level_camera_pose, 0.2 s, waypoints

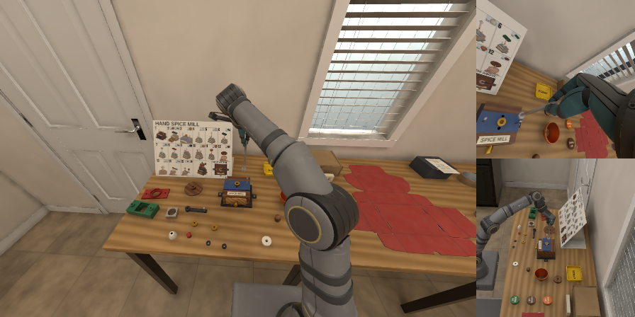R 30 325 501, 0 100 0, 54 0 84, 0, tips 13 29 105, 14 45 106, 5 38 54. Base. Camera 631, 0 63 78, 100 0 0
R508581375500600500554500584000t500500500i500500500m500500500 B500500500

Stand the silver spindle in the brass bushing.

R499596373500600500555500584001t501508498i501492497
